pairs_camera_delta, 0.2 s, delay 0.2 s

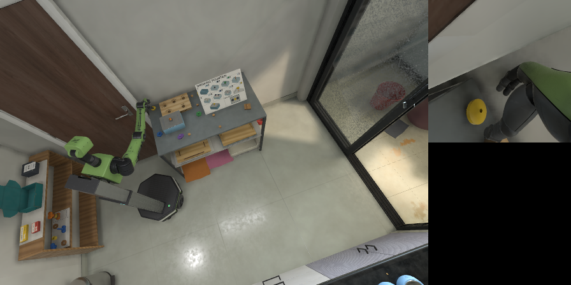R -625 -368 1975, 45 9 89, -60 -71 37, 68, tips 15 5 125, 24 88 126, 6 88 125, -10 40 66. Base. Camera 2447, -16 -41 -90

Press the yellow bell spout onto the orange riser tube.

position x=+5 y=+14 z=+28 rotation rx=+0.0 ry=+0.1 rz=+0.1 grip=-2 thumb thumb_x=+0 thumb_y=+2 thumb_z=+0 index index_x=+0 index_y=-1 index_z=+0 middle middle_x=+0 middle_y=-2 middle_z=+0 ring ring_x=+0 ring_y=+0 ring_z=-1
